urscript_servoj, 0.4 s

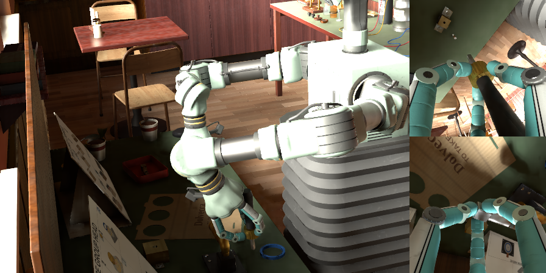R joints 82 25 -79 107 -133 116 132, 459 -55 172, 0 7 -100, -2 100 7, 11, tips 0 -9 145, 14 7 146, -14 7 146. L joints 108 47 -118 80 -102 127 -128, 442 344 219, -50 -8 -86, -29 -92 25, 26, tips 0 22 146, 15 -8 144, -21 -11 146. Torso joints 385. Base. Camera 787 1545 952, -20 -91 -37, -97 24 -7
servoj([1.4378, 0.4280, -1.3874, 1.8714, -2.3258, 2.0297, 2.3028]) # right
rq_move(236) # right
set_thumb([0.000, -0.009, 0.145]) # right
set_index([0.014, 0.007, 0.146]) # right
set_middle([-0.014, 0.007, 0.146]) # right
servoj([1.8846, 0.8239, -2.0618, 1.4008, -1.7851, 2.2195, -2.2295]) # left
rq_move(208) # left
set_thumb([0.000, 0.022, 0.146]) # left
set_index([0.015, -0.008, 0.144]) # left
set_middle([-0.021, -0.011, 0.146]) # left
set_torso([0.385])
set_base([0.000, 0.000, 0.0000])

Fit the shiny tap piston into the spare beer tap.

servoj([1.3066, 0.3931, -1.4401, 1.8293, -2.4204, 1.9273, 2.3405]) # right
rq_move(242) # right
set_thumb([0.001, -0.002, 0.141]) # right
set_index([-0.016, -0.002, 0.126]) # right
set_middle([0.016, -0.002, 0.126]) # right
servoj([1.8854, 0.8237, -2.0619, 1.4009, -1.7850, 2.2205, -2.2298]) # left
rq_move(235) # left
set_thumb([-0.001, 0.008, 0.140]) # left
set_index([0.006, -0.004, 0.139]) # left
set_middle([-0.005, 0.002, 0.137]) # left
set_base([0.000, 0.000, 0.0003])
